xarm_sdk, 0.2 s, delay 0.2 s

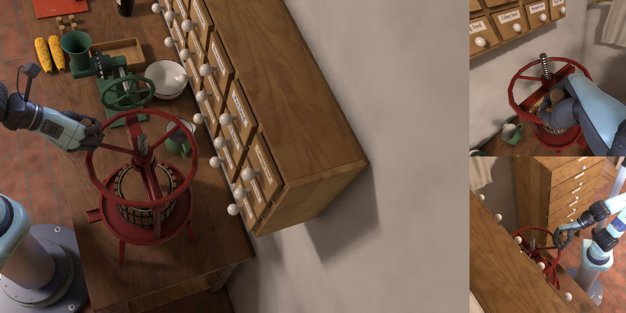R 265 -301 1244, 67 -21 -71, -29 -96 0, 5, tips 16 34 125, 21 47 121, 4 60 125, -13 67 122, -21 40 96. Camera -140 -696 2175, 46 6 -88, 41 -90 15
arm.set_servo_cartesian([264.5, -300.8, 1243.5, 179.6, -44.8, -16.7])
arm.set_gripper_position(41)
arm.move_thumb(16.1, 33.8, 124.6)
arm.move_index(20.5, 47.0, 121.2)
arm.move_middle(3.9, 59.9, 125.3)
arm.move_ring(-12.6, 67.3, 121.5)
arm.move_little(-20.8, 40.4, 96.4)

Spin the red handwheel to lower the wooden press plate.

arm.set_servo_cartesian([372.8, -329.3, 1243.0, 179.7, -45.2, -14.8])
arm.set_gripper_position(39)
arm.move_thumb(16.0, 33.4, 124.5)
arm.move_index(20.5, 47.6, 121.0)
arm.move_middle(3.9, 60.0, 125.7)
arm.move_ring(-12.6, 64.2, 121.4)
arm.move_little(-20.9, 43.5, 99.4)
